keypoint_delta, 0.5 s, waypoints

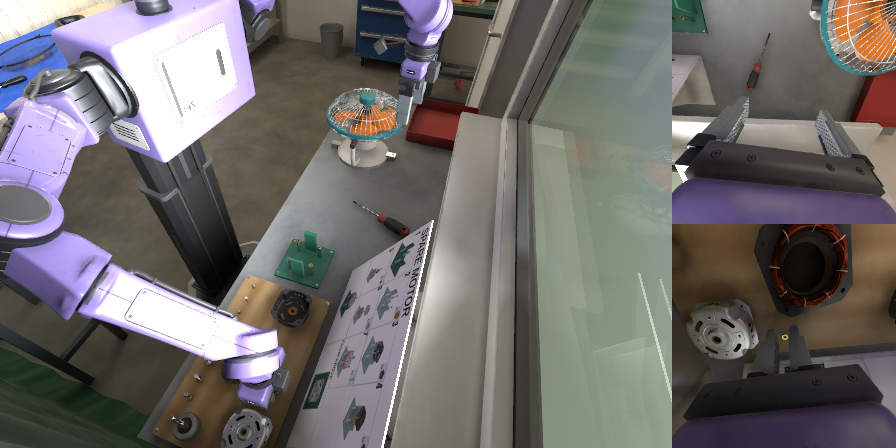R -123 725 188, 0 100 0, 26 0 96, 18. L 182 444 749, 0 100 0, 46 0 89, 94. Base. Camera 755, 1 76 65, 100 -1 0

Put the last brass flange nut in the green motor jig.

R502515500505500501498501493 L500500501 B500500500
